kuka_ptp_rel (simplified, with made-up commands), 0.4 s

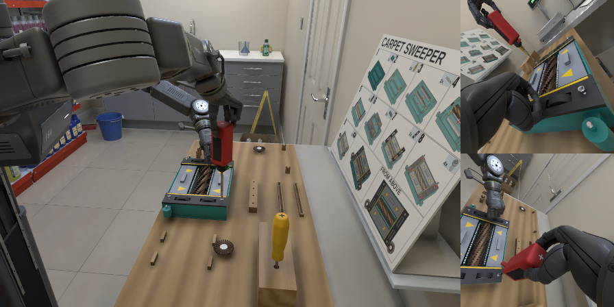R joints 113 33 -110 111 83 -45 39, 498 -12 274, 0 0 -100, 70 71 0, 35, tips 12 14 104, 20 62 105, 4 62 105, -8 35 48, -18 34 44. L joints 59 61 -86 84 143 -48 -94, 483 226 60, 6 -33 -94, -16 93 -33, 0, tips 14 -35 89, 17 -43 91, 6 -36 59, -9 -34 52, -18 -33 47. Torso joints 811. Base. Camera 396 -694 548, 16 88 -44, 99 -17 1

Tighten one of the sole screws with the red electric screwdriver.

R: PTP_REL {A1 -0.49, A2 -0.05, A3 -0.23, A4 0.07, A5 -0.82, A6 0.30, A7 0.42}
R: GRIP(20.6)
R: SET_thumb({thumb_x -0.9, thumb_y 0.9, thumb_z -0.4})
R: SET_little({little_x -0.3, little_y 1.0, little_z -1.0})
L: GRIP(0.4)
